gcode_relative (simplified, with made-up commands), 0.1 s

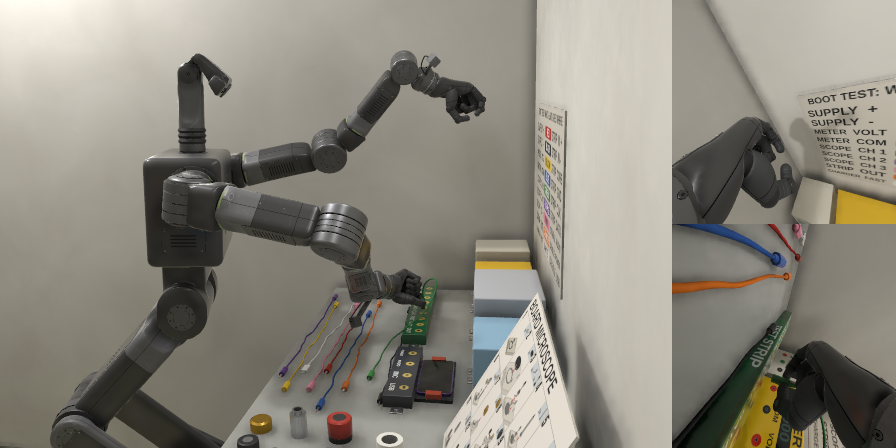R 571 -13 807, 91 -4 -41, 6 100 4, 0, tips 18 36 106, 19 57 107, 6 45 62, -10 43 56, -22 42 50. L 717 58 1255, 39 -16 -91, -88 -34 -32, 8, tips 17 -30 106, 18 -64 108, 7 -44 75, -10 -40 66, -21 -39 60. Base. Camera 246 -1486 1339, 7 98 -21, 100 -8 -5

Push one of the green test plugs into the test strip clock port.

T1 G91 G1 X-0.1 Y-0.2 Z-0.8 A0.0 B0.0 C0.0 S0.0
